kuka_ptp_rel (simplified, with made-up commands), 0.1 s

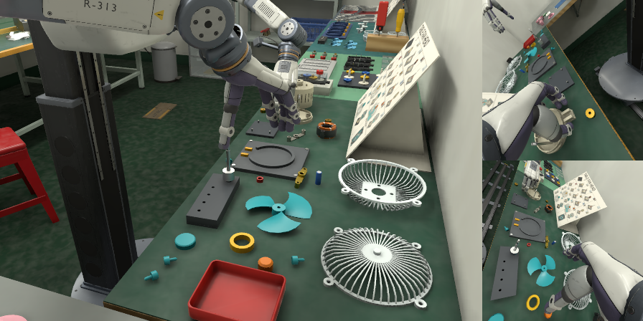R joints 108 75 -118 118 105 -44 -27, 458 -259 193, 0 -1 -100, 49 87 0, 96, tips 15 -12 123, 21 106 124, 4 106 125, -13 107 122, -28 104 102. L joints 34 75 -64 111 104 -51 -71, 371 280 29, 0 1 -100, -3 100 1, 38, tips 15 -21 124, 23 -73 125, 6 -73 125, -10 -40 67, -22 -39 59. Torso joints 731. Base. Camera 628 -820 459, -28 83 -48, 95 32 0

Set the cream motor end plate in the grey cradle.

L: PTP_REL {A1 -0.10, A2 -0.11, A3 -0.05, A4 -0.13, A5 -0.07, A6 0.10, A7 -0.08}
L: GRIP(37.8)
